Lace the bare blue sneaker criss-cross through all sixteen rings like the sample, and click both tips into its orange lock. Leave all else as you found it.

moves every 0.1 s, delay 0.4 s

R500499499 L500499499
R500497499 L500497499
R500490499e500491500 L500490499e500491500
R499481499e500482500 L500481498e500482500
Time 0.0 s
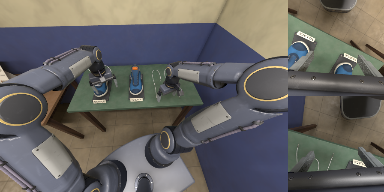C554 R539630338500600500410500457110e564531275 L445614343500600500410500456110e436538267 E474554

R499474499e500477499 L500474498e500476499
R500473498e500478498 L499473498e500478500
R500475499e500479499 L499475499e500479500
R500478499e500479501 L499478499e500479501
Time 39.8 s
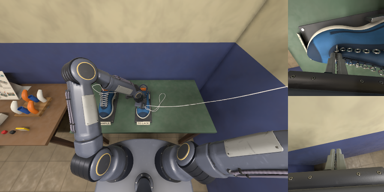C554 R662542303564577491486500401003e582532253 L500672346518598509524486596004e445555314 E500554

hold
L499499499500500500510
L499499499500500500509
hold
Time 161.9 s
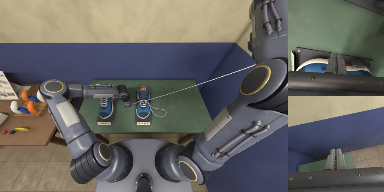C554 R634560339564577491486500401003e565531274 L467677349505599510478491597003e402583313 E500554

L491529496
L506526501
L508518502
L504511501500500500517
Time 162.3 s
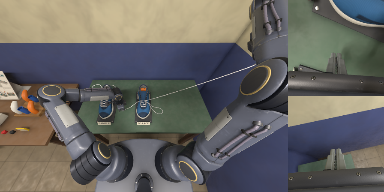C554 R634560339564577491486500401003e565531274 L454689344500600500470500595003e396589310 E500554

hold
L500501499
hold
L501499500
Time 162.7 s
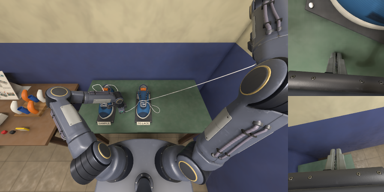C554 R634560339564577491486500401003e565531274 L455697344500600500470500595003e398595313 E500554

L507499502
L513499503e507506507
L517499504
L516500504
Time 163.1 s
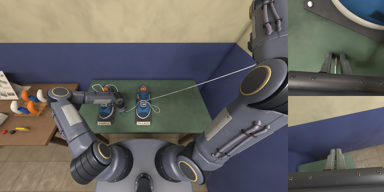C554 R634560339564577491486500401003e565531274 L455697345500600500470500595020e398595314 E500554

L511499503
hold
hold
hold
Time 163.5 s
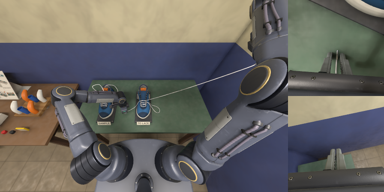C554 R634560339564577491486500401003e565531274 L461697346500600500470500595020e402597317 E500554

hold
hold
L499500501500498500500
L499501502500497500500
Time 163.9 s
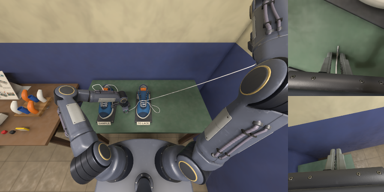C554 R634560339564577491486500401003e565531274 L462697347500600500470500595020e403597317 E500554

L500501502
hold
hold
L499500499501499500481
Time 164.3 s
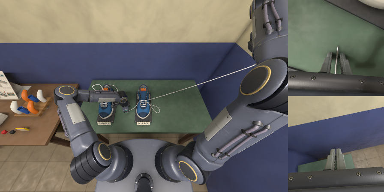C554 R634560339564577491486500401003e565531274 L462698347500600500468500595020e403597318 E500554

hold
L499499499500500500500
L500499499
hold
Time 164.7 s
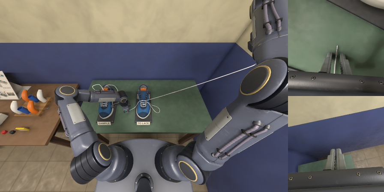C554 R634560339564577491486500401003e565531274 L462698348500600500467500594020e403597318 E500554

hold
hold
hold
hold
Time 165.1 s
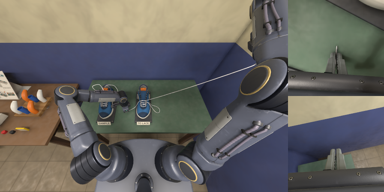C554 R634560339564577491486500401003e565531274 L462698348500600500467500594004e403597318 E500554

hold
L494475497
L488449494e486466480
L483435493e483457472
L481438493499501501500e487460472
L480439495499503503500e492461472
L479440497499504504500e495463472
L476440498499504504500e497465471
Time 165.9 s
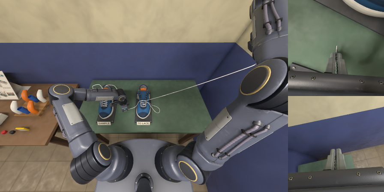C554 R634560339564577490486500401003e565531274 L459685346500600500467500594004e399586311 E500554

L474440499498505505500e499468472
L473441499498506506500e502471474
L472442500498506507500e504474476
L471442502499506507500e506476477
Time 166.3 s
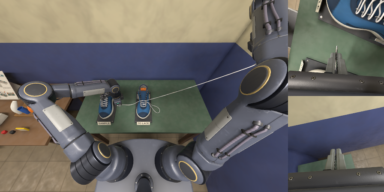C554 R634560339564577490486500401003e565531274 L451660345496600500471499596004e396570298 E500554

L470442502498507508500e507478479
L468443501498506508500e508480481
L467445499498505508500e508482482
L463448498498504509500e507484483
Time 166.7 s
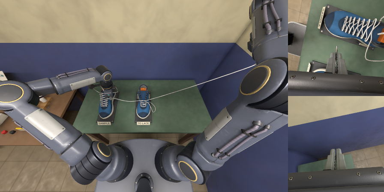C554 R634560339564577491486500401003e565531274 L438633346487599498480499598004e397558288 E500554

L462451497498503511500e507487486
L458453496499502512500
L455455495499501512500e513484485
L453458493498500513500e514484486
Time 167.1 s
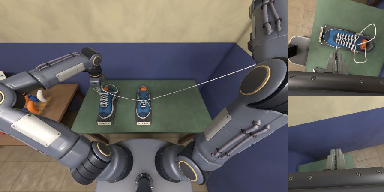C554 R634560339564577491486500401003e565531274 L424610346475597497488500599004e400550279 E500554

L451458492498499514500e516485488
L450460492499498514500e512489490
L451461493499498513500
L453463493499499513500
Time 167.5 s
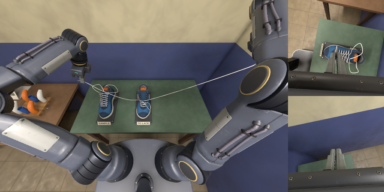C554 R634560339564577491486500401003e565531274 L406592344460591496490500599004e405544273 E500554

L454464492499499512500
L460468493499499509500
L468474494499499506500
L481484497
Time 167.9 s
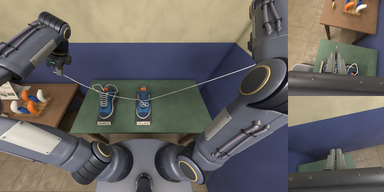C554 R634560339564577491486500401003e565531274 L386576342444582493487500599004e408541269 E500554

hold
hold
hold
hold
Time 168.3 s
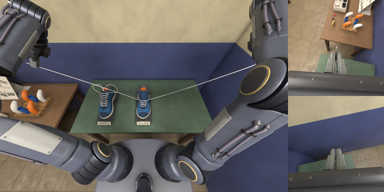C554 R634560339564577491486500401003e565531274 L372565340437577491486500599004e409541269 E500554

hold
hold
hold
hold
R493527498503505506500 L523507499505491496500
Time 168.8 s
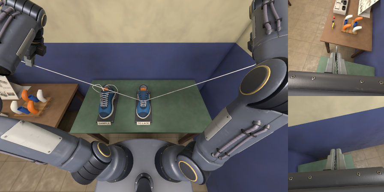C554 R634560339564577491486500401003e565531274 L372565340436577491486500599004e409541269 E500554

R486554499505511511500 L547515499510482492500e509496507
R483570499505514514500 L561518500511478490500e513494508
R483569499506513515500 L560517499511478490500e513494506
R482568498506513515500 L558518499511478489500e509497505
R481567498506513515500 L557518498512477489500
R481568499506514515500 L556518499512477489500
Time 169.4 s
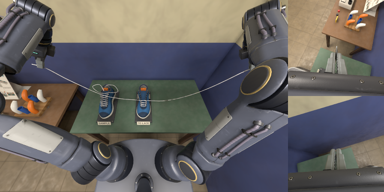C554 R629578339553584487474502404003e566531275 L387570340445583488467492594004e412539271 E500554

R481568499506514515500 L556518499512477489500
R481568498506513515500e505510520 L556518499512478489500
R481566498506513515500e506512522 L555517498512478489500
R481567499506513515500e509514524 L554517497512478489500
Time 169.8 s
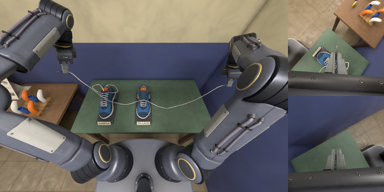C554 R621611339528595487452502412003e567533280 L414579340464593488434484573004e415538273 E500554

R481566499506513514500e513516525 L552517497511477490500
R480564498506514513500e514518523 L547519498510476491500
R479559496505517511500e514518521 L541521500509475492500
R476552492504520509500e510516518 L533524502507472494500
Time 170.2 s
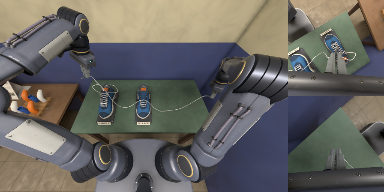C554 R614635339508599490439497421003e570538289 L434585340479598494415484550004e417536271 E500554

R474544488503523506500 L526526503505470495500
R472536483501527503500 L520529504503469497500
R471529480498530500500 L516529504502469498500
R470524479497532499500 L514529503502469498500
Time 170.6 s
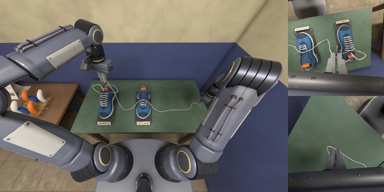C554 R603663337489599499420491441003e575545298 L452595340490600501401490509004e418536271 E500554

R468524478497533499500 L514530503502467498500
R469522479497532499500 L515529502502468498500
R469523480496532499500 L516529501501468498500
R468522481496532498500e482511516 L516530500501468498500e504506517
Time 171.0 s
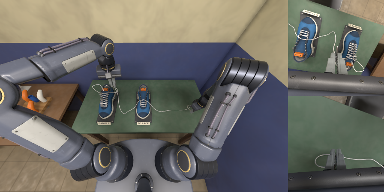C554 R591676329489599501402490482003e572548302 L459608342493600500407494465004e420537277 E500554

R467520484497531498500e483511515 L516530499501468498500e504506517
R463517488498530498500e483510514 L518530498501468498500
R461515492498528499500e482510513 L519529498501468498500
R457513496499526498500e474510511 L520530498502468499500
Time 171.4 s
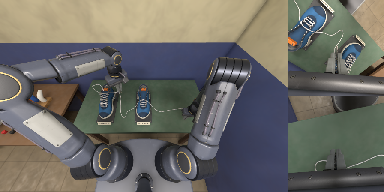C554 R580684322492600501403492523003e566551308 L465619343495600499428496430004e422539284 E500554

R456510500499524498500e465509509 L520529500502469500500
R453508503499523498500 L523529503500470503500
R452507505499523498500 L525528508499472506500
R453508506500523498500 L527527515497476510500
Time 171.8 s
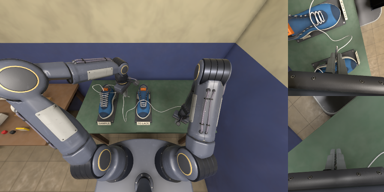C554 R562692318496600501423496563003e558555313 L474634342498600499472499404004e425541290 E500554

R456507505500521498500 L528525519496479514500
R473507503500513499500 L529524522495482516500
R489507500500506500517 L529524522495484517500
L525522519495487514500
